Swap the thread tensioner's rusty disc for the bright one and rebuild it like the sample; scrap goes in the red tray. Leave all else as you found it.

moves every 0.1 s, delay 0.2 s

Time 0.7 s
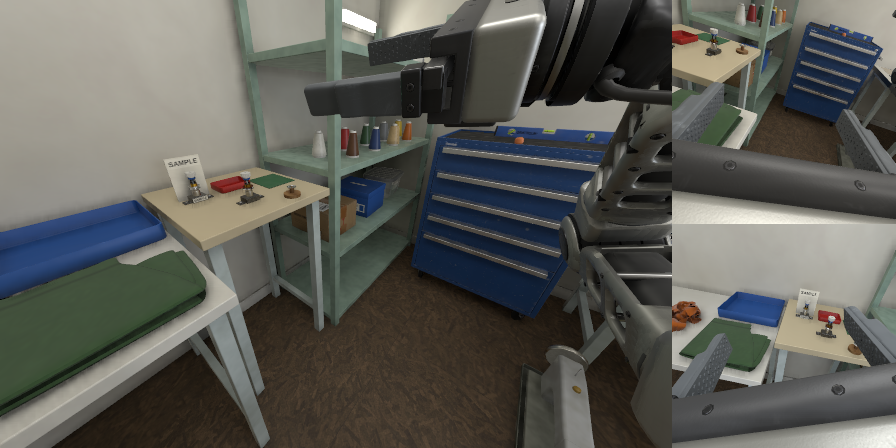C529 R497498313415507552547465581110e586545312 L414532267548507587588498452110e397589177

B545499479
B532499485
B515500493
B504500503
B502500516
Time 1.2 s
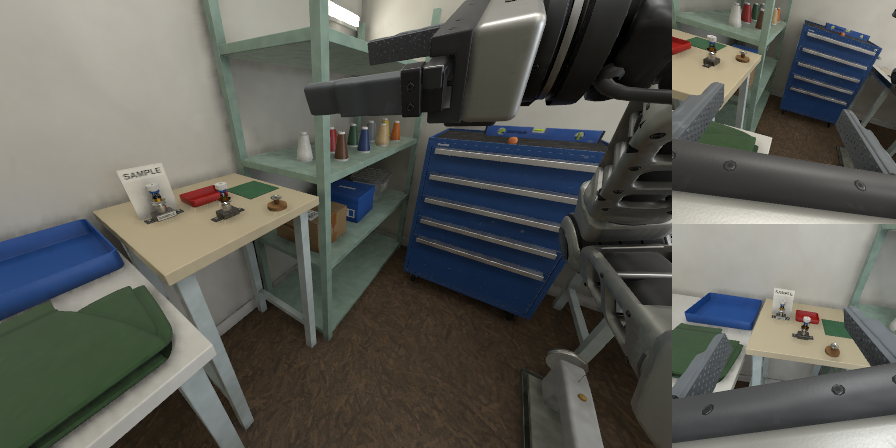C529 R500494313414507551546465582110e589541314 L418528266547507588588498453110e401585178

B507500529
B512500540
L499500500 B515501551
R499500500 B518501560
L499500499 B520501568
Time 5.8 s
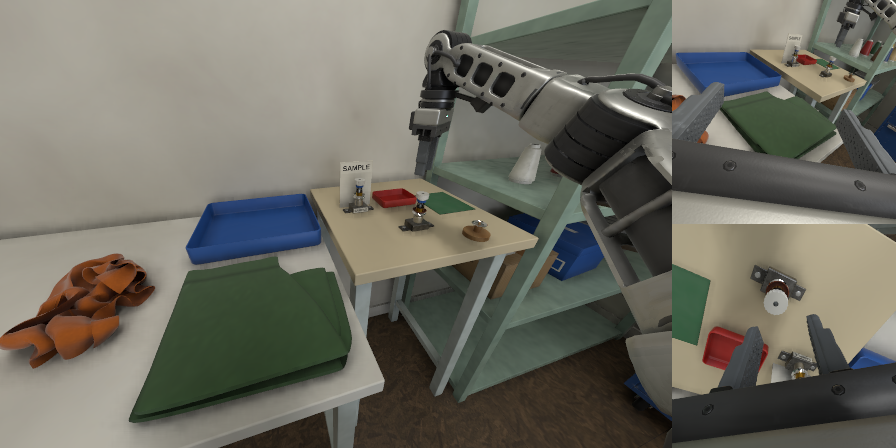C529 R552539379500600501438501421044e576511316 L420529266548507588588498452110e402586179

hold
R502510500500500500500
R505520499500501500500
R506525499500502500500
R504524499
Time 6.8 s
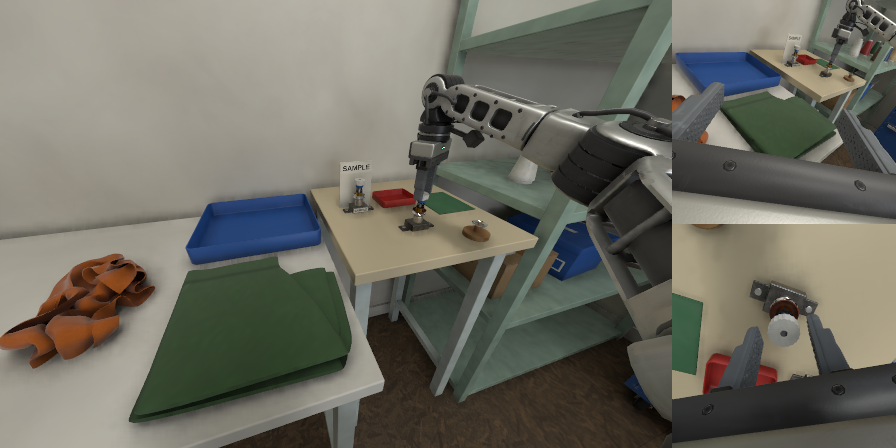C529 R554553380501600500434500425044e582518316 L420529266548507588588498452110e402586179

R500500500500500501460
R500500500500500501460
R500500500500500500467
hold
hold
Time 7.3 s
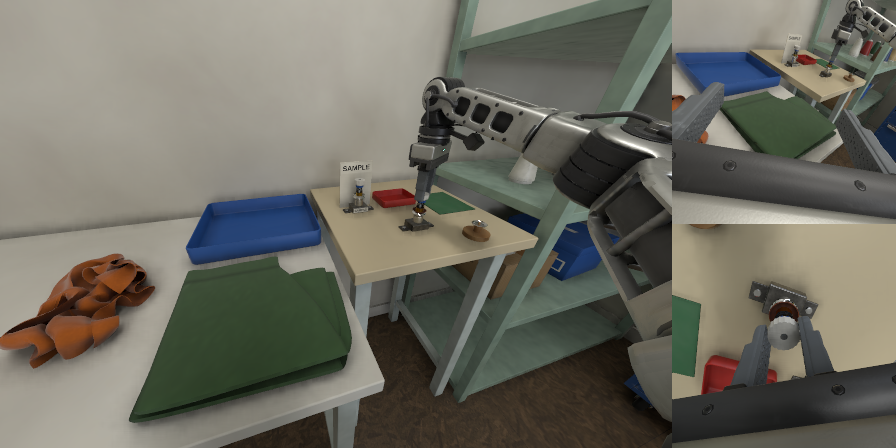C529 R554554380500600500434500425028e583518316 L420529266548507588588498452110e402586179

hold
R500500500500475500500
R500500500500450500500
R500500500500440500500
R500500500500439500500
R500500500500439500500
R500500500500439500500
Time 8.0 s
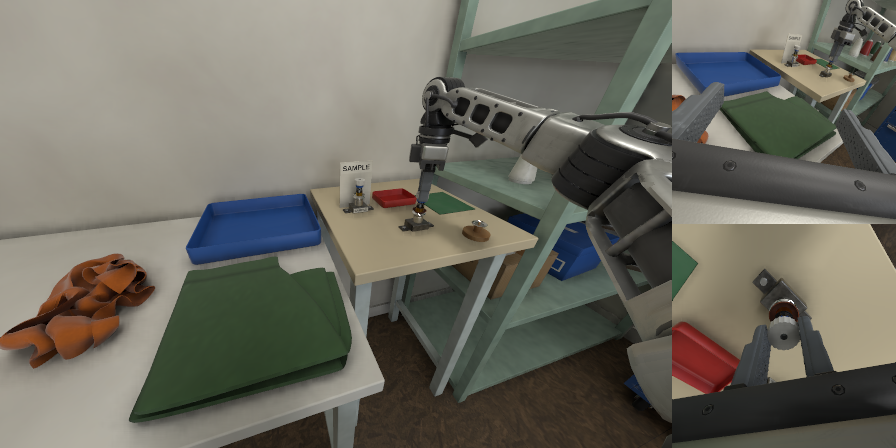C529 R554554380500600500486500401028e582518316 L420529266548507588588498452110e402586179

R500500500500439500500e501497498
R500500500500439500500
R500500500500438500500
R500500500500438500500
R500500500501439500500
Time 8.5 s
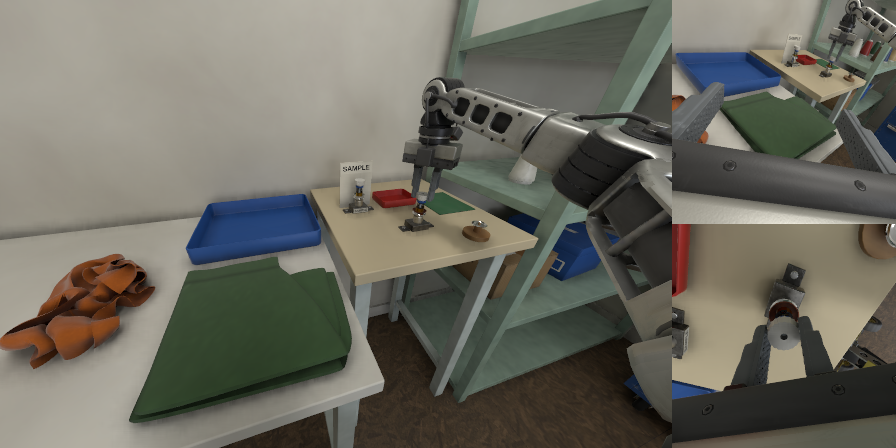C529 R554554380500600500583500444028e582518316 L420529266548507588588498452110e402586179

R500500500500439500500
R500500500500439500500
R500500500500439500500
R500500500500439500500
R500500500500439500500
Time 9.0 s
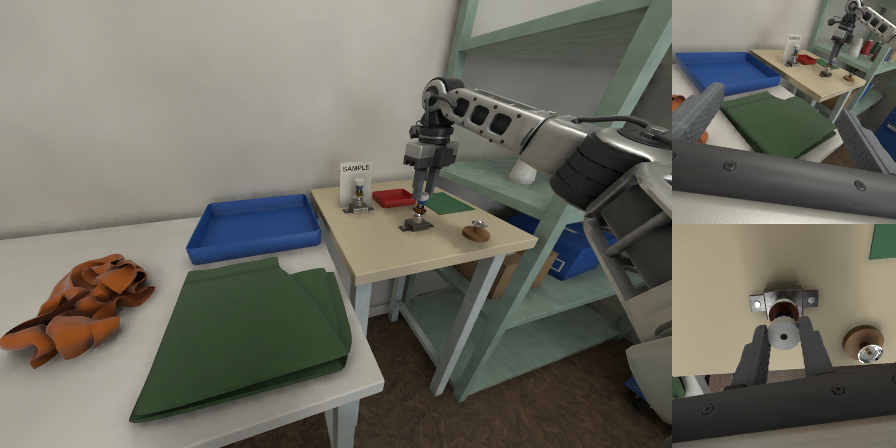C529 R554554380500600500586500551028e582519316 L420529266548507588588498452110e402586179

R500500500500439500500
R500500500500439500500
R500500500500439500500
R500500500500439500500e501498498
R500500500500438500500
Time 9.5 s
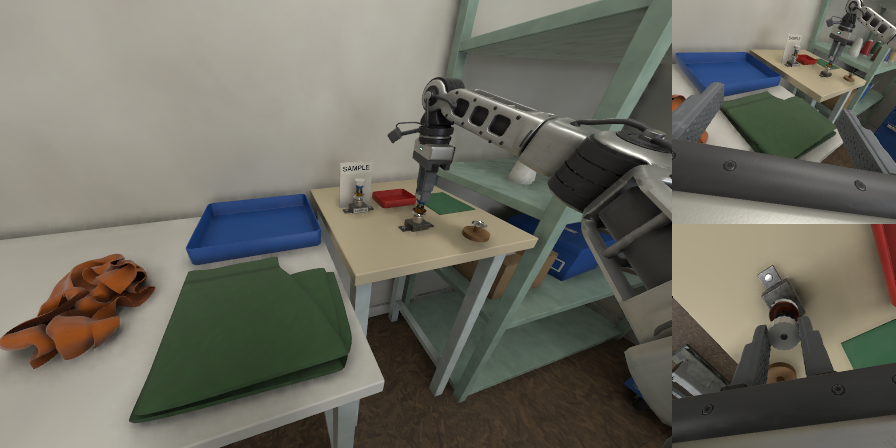C529 R554554380500600500491500600028e582520317 L420529266548507588588498452110e402586179

R500500500500438500500
R500500500500439500500
R500500500500443500500
R500500500500464500500
R500500500500486500500
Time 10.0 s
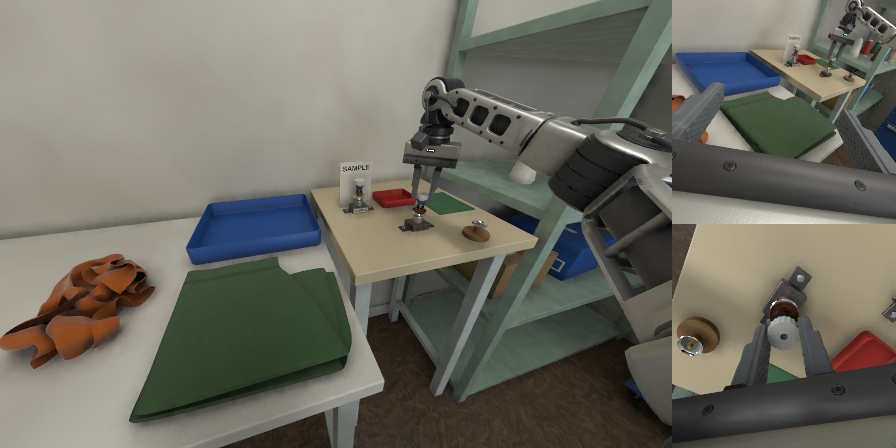C529 R554554380500600500406500535028e582520317 L420529266548507588588498452110e402586179

hold
hold
R500500500500501500514
hold
hold
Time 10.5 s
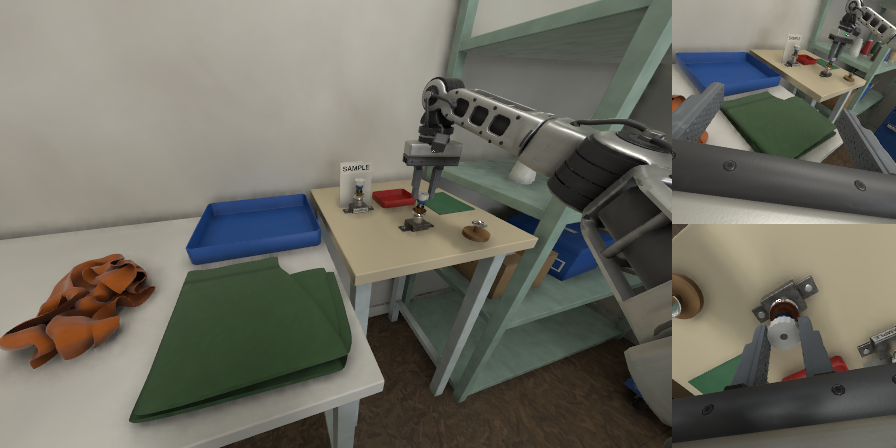C529 R554554380500600500400500502028e582520317 L420529266548507588588498452110e402586179

hold
R500500500500504500500
R500500500500525500500
R500500500500547500500
R500500500500558500500
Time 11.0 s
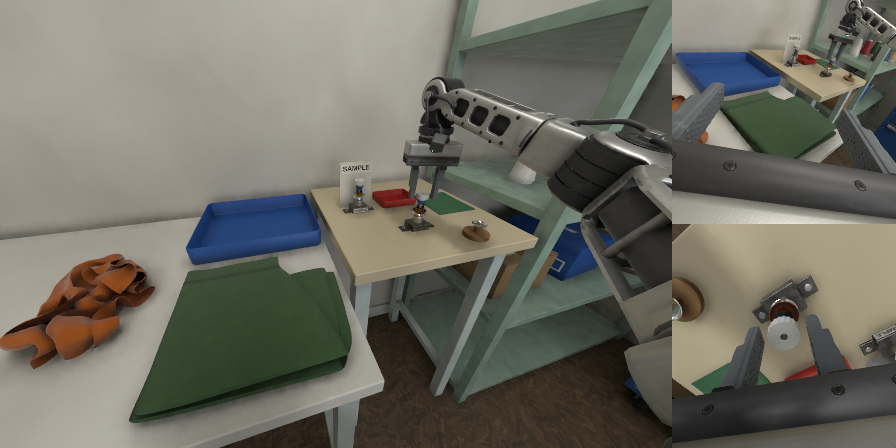C529 R554554380500600500400500510042e582520317 L420529266548507588588498452110e402586179

R500500500500561500500
R500500500500561500500e501496498
R500500500500561500500
R500500500500561500500
R500500500500561500500
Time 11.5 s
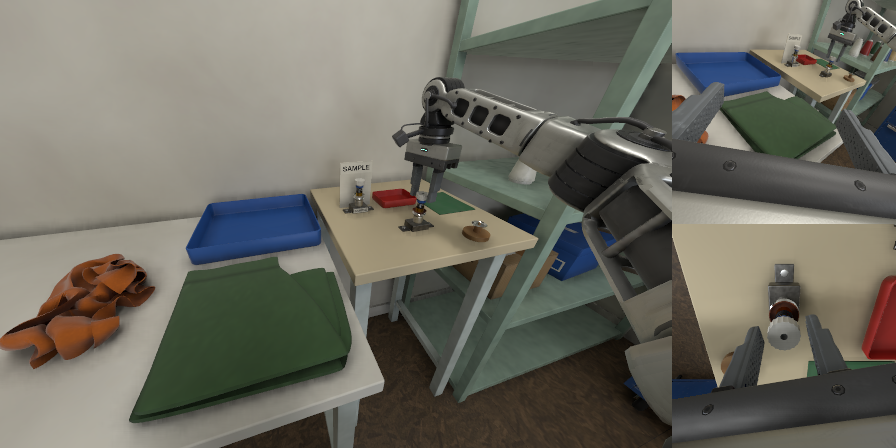C529 R554554380500600500461500592042e582520317 L420529266548507588588498452110e402586179

R500500500500561500500
R500500500500562500500
R500500500500562500500
R500500500500561500500
R500500500500561500500
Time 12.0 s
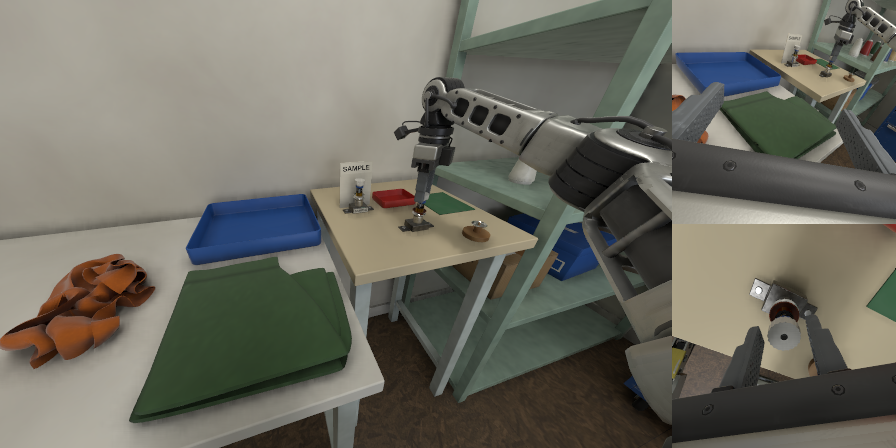C529 R554554380500600500566500575042e582519317 L420529266548507588588498452110e402586179

R500500500500561500500
R500500500500561500500
R500500500500561500500e500496499
R500500500500561500500
R500500500500561500500
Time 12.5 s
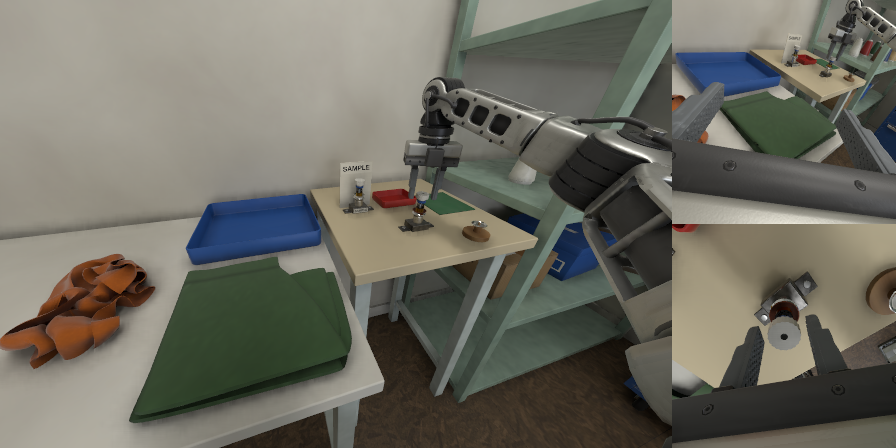C529 R554554380500600500596500473042e582520317 L420529266548507588588498452110e402586179

R500500500500561500500
R500500500500561500500
R500500500500561500500
R500500500500561500500
R500500500500561500500
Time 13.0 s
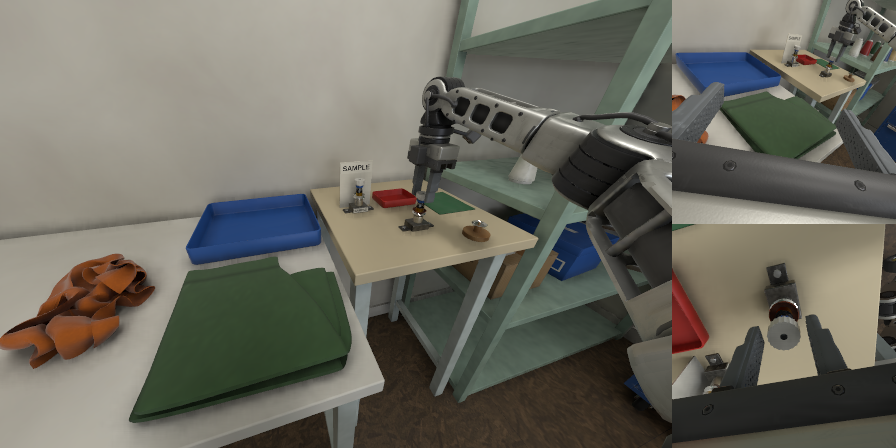C529 R554554380500600500517500401042e582518316 L420529266548507588588498452110e402586179

R500500500499557500460
R500500500499537500460
R500501500500514500469
hold
R500501500500496500500
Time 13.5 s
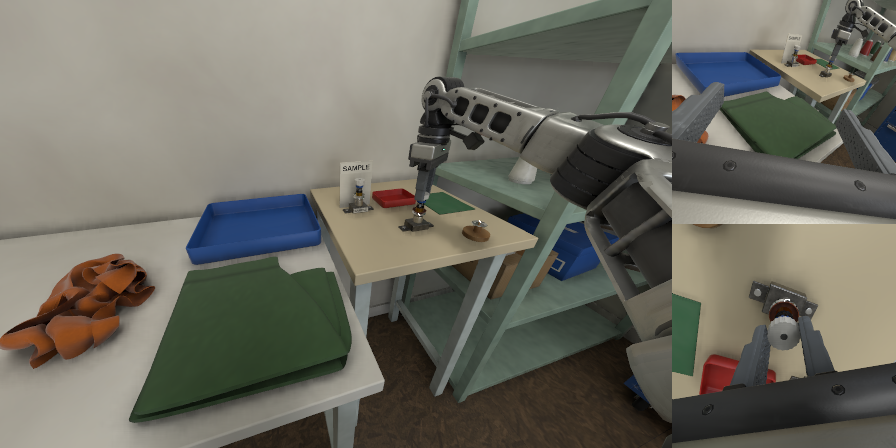C529 R554554380500600500434500425029e582518316 L420529266548507588588498452110e402586179

R500501500500475500500
R500500500500452500500e500498500
R500501500500441500500
R500501500500439500500
R500501500500439500500
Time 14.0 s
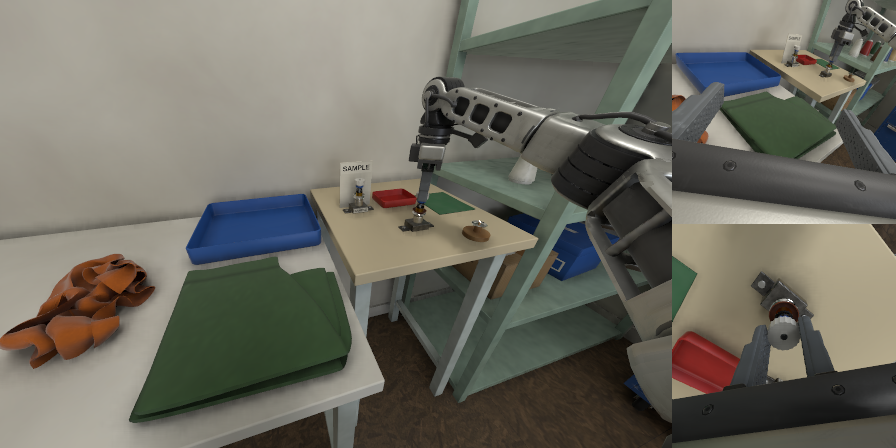C529 R554554380500600500464500407029e582518316 L420529266548507588588498452110e402586179

R500501500500439500500
R500500500500439500500
R500500500500439500500
R500500500500439500500
R500500500500438500500
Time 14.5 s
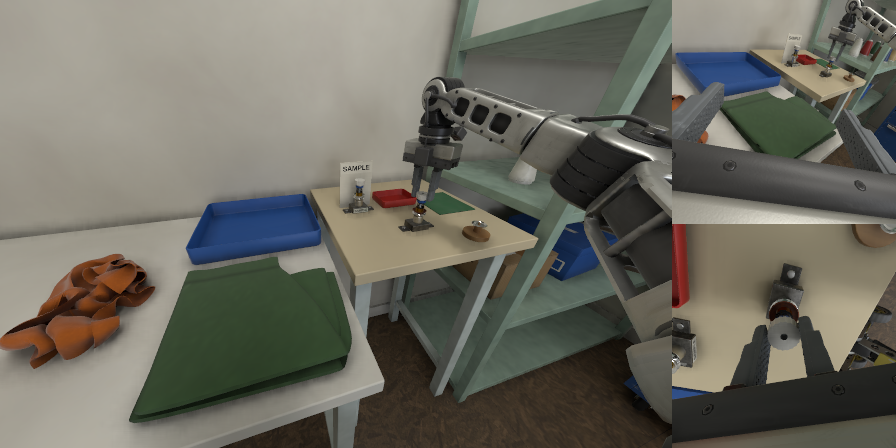C529 R554554380500600500576500435029e582519316 L420529266548507588588498452110e402586179

R500500500500438500500e500498500
R500501500500439500500
R500501500500439500500
R500500500500439500500
R500500500500439500500
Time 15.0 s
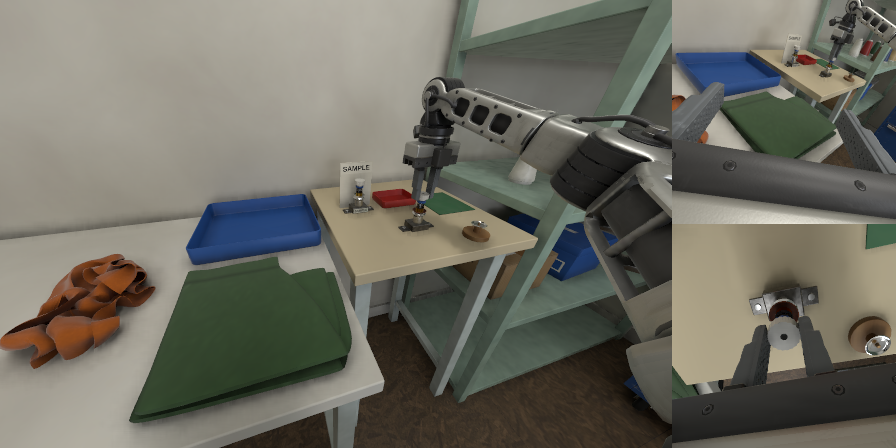C529 R554554380500600500591500541029e582519316 L420529266548507588588498452110e402586179

R500500500500439500500
R500501500500439500500
R500501500500439500500
R500501500500439500500
R500501500500439500500
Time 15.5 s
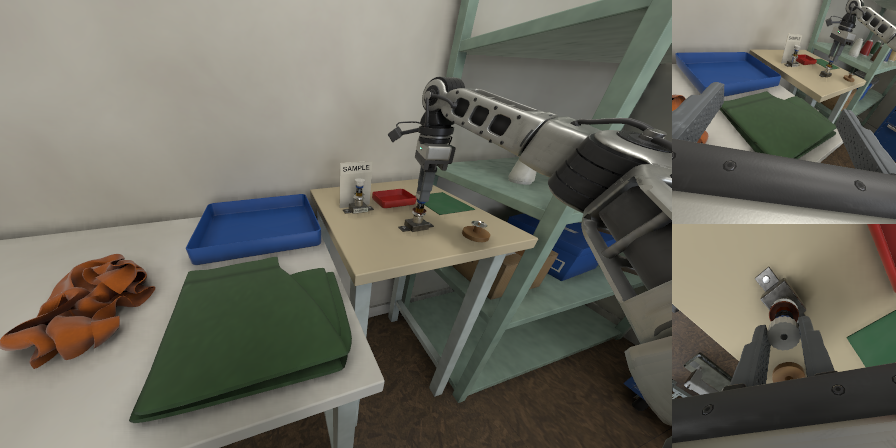C529 R554554380500600500502500600029e582520317 L420529266548507588588498452110e402586179

R500500500500438500500e500498499
R500500500500438500500
R500500500500439500500
R500500500500443500500
R500500500500464500500
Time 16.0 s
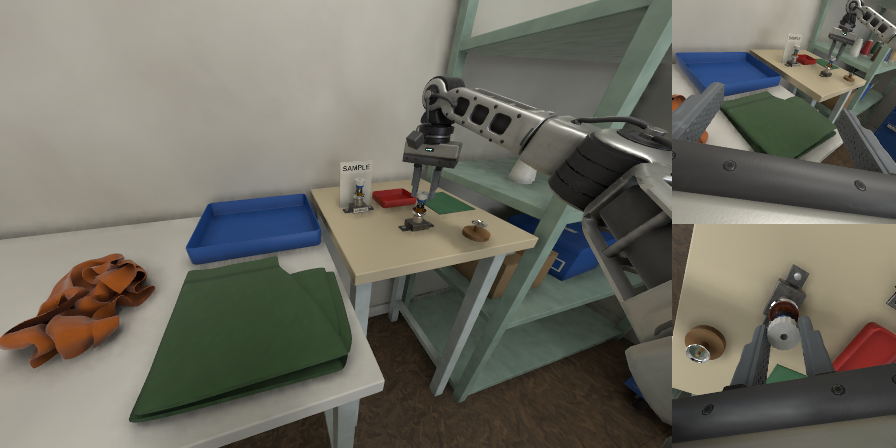C529 R554554380500600500411500545029e582519317 L420529266548507588588498452110e402586179

R500501500500487500500
R500501500500498500500
hold
R500501500500500500513
hold
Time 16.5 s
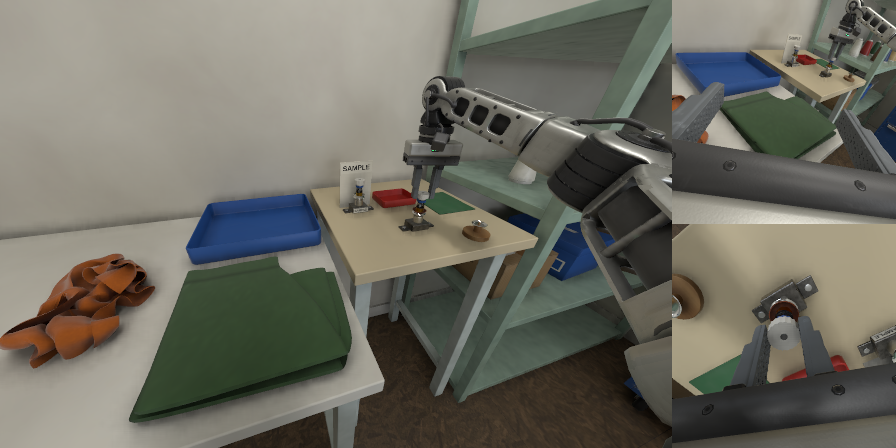C529 R554554380500600500400500503029e582520317 L420529266548507588588498452110e402586179

hold
hold
R500499500500504500500
R500499500500525500500
R500500500500548500500
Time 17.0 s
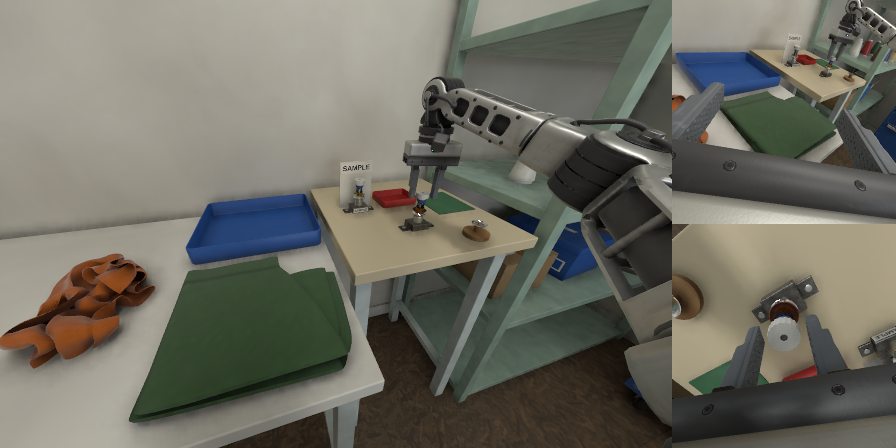C529 R554554380500600500400500503042e582520317 L420529266548507588588498452110e402586179

R500500500500559500500
R500500500500561500500
R500500500500561500500e501497499
R500500500500561500500
R500500500500561500500
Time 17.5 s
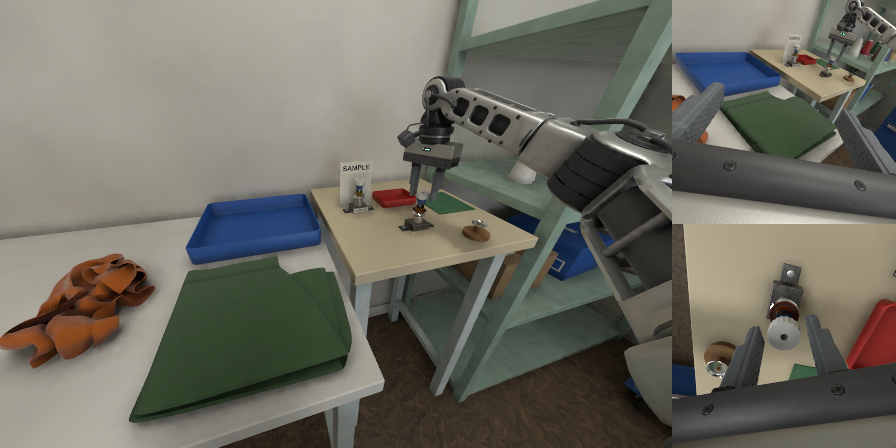C529 R554554380500600500442500581042e582520317 L420529266548507588588498452110e402586179

R500500500500561500500
R500500501500561500500
R500500500500561500500
R500500500500561500500
R500500500500561500500
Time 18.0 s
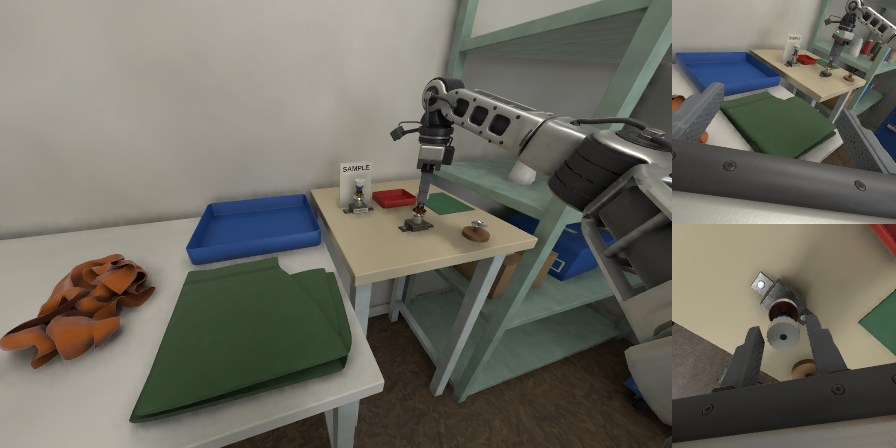C529 R554554380500600500548500588042e582520317 L420529266548507588588498452110e402586179

R500500500500561500500e500495499
R500500500500561500500
R500499500500561500500
R500500500500561500500
R500501500500561499500
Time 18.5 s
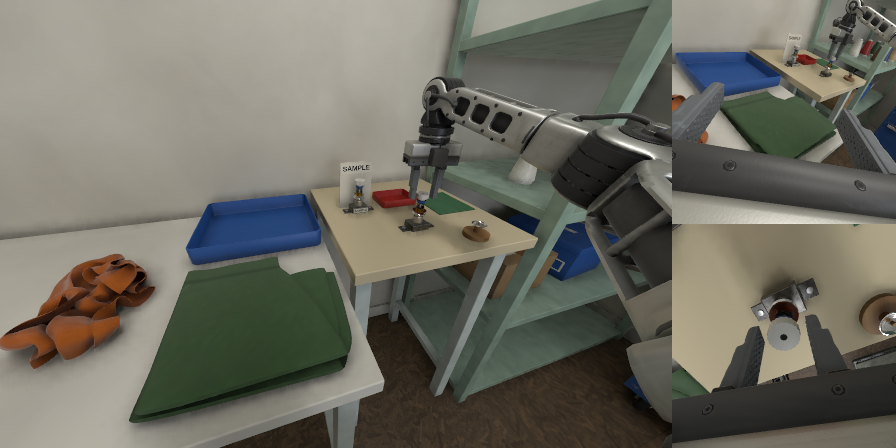C529 R554554380500600500600500495042e582518316 L420529266548507588588498452110e402586179

R500500500500561499500
R500500500500561500500
R500500500500562500500
R500500500500562500500
R500500500500561500500
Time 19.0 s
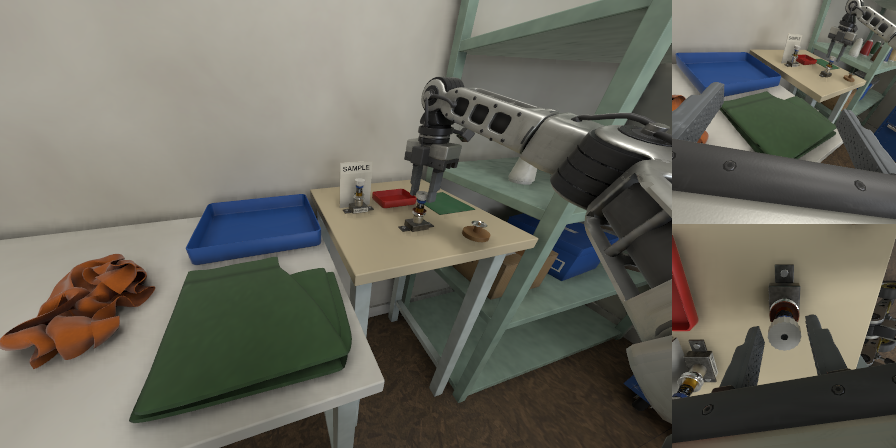C529 R554554380500600500539500408042e582518316 L420529266548507588588498452110e402586179

R500500500500561500500
R500500500500557500460
R500500500500536500460
R500500500500513500470
hold
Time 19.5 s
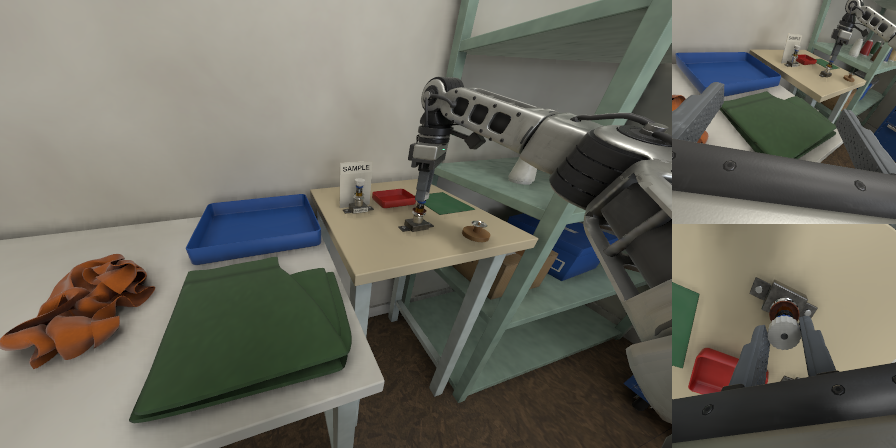C529 R554554380500600500438500422028e582518316 L420529266548507588588498452110e402586179

R500500500500496500500
R500500500500475500500e501497498
R500500500500452500500
R501500500500441500500
R501500500500440500500
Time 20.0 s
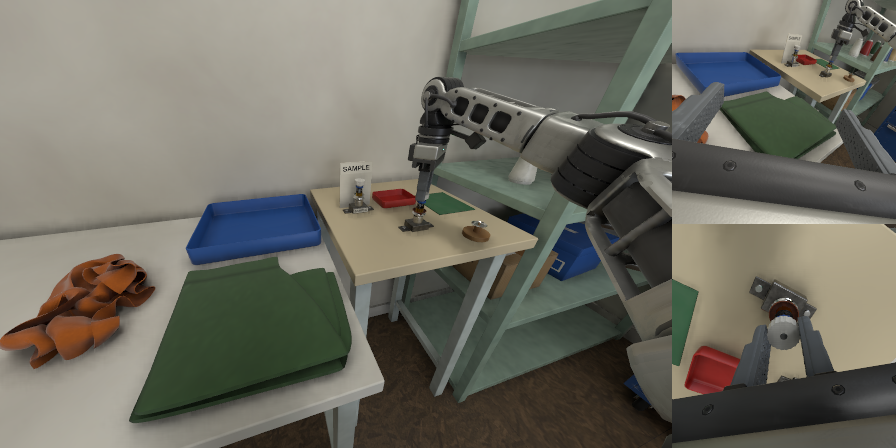C529 R554554380500600500455500411028e582518316 L420529266548507588588498452110e402586179

R501500500500439500500
R500500500500439500500
R500500500500439500500
R500500501500439500500
R500500501500439500500
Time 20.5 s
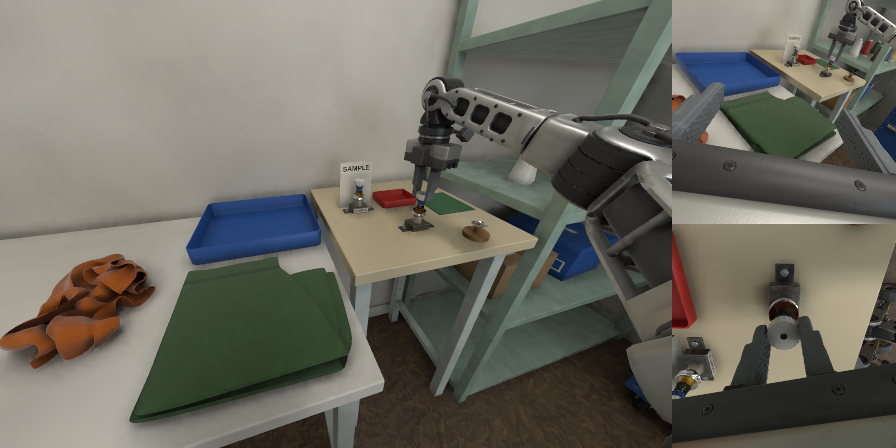C529 R554554380500600500560500420028e582519316 L420529266548507588588498452110e402586179

R500500501500439500500
R500500501500439500500
R500500501500439500500
R500500501500439500500e500496498
R500500501500438500500
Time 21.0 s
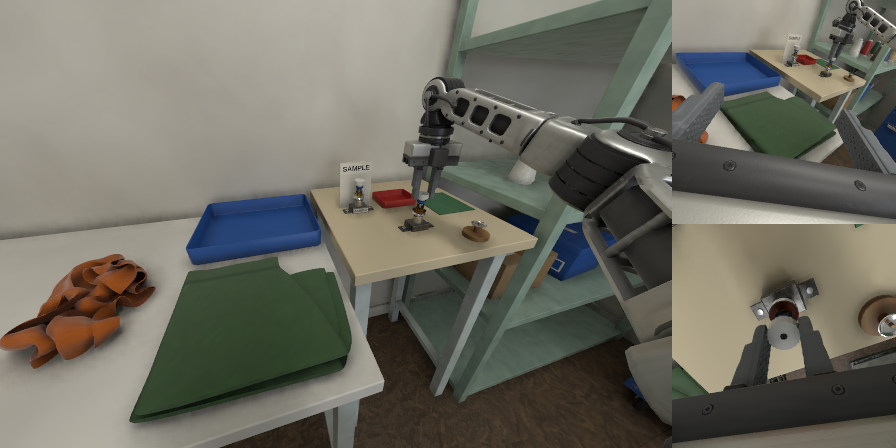C529 R554554380500600500598500520028e582520317 L420529266548507588588498452110e402586179

R500500501500438500500
R500500501500439500500
R499500501500439500500
R499500500500439500500
R499500500500439500500
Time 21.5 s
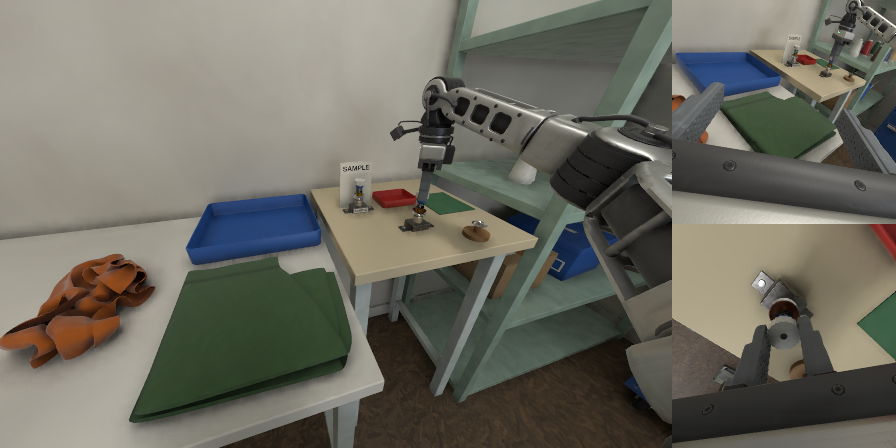C529 R554554380500600500524500597028e582519317 L420529266548507588588498452110e402586179

R499500500500439500500
R499500500500439500500
R499500500500438500500
R500500500500438500500
R500500500500443500500
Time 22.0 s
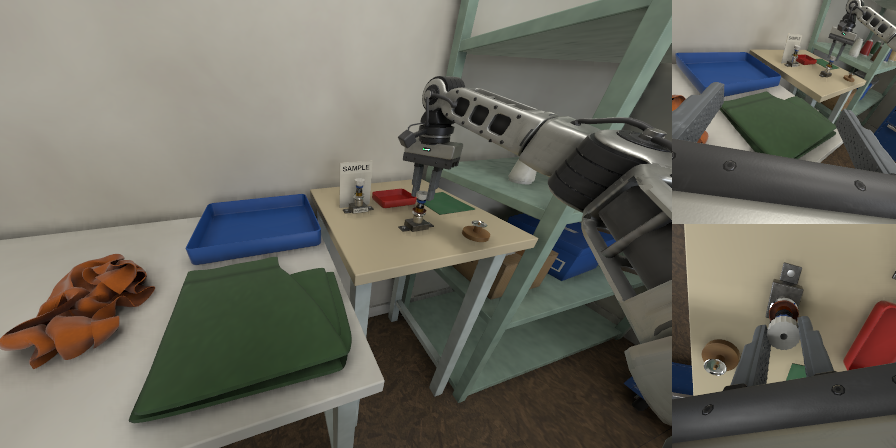C529 R554554380500600500423500564028e582520317 L420529266548507588588498452110e402586179

R500500500500464500500
hold
R500500500500498500500
hold
R500500500500500500514
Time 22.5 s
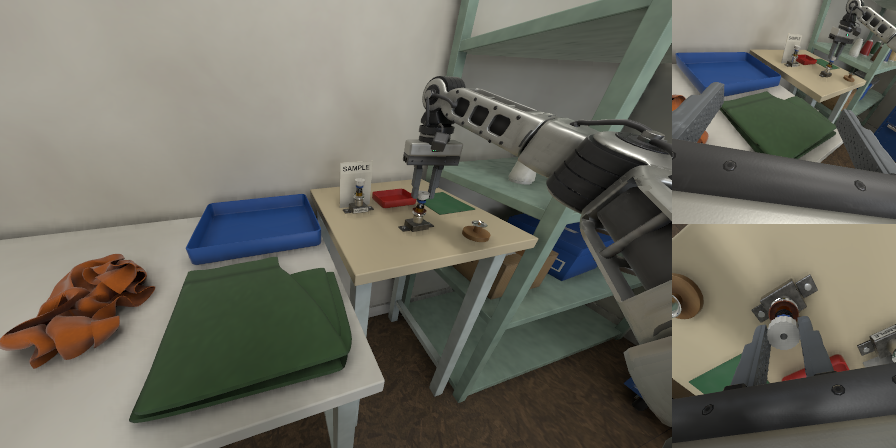C529 R554554380500600500400500503028e582520317 L420529266548507588588498452110e402586179

hold
hold
hold
R500500500500504500500
R500500500500525500500
R500500500500547500500
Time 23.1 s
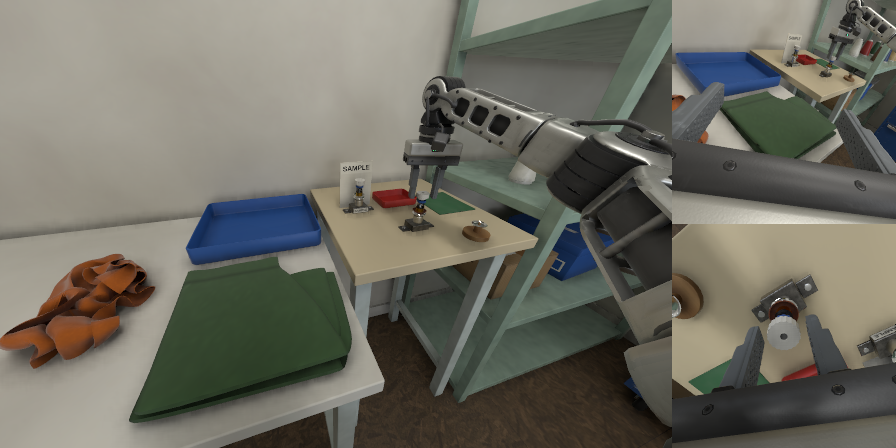C529 R554554380500600500400500503042e582520317 L420529266548507588588498452110e402586179

R500500500500559500500e500497500
R500500500500561500500
R500500500500561500500
R500500500500561500500
R500500500500561500500
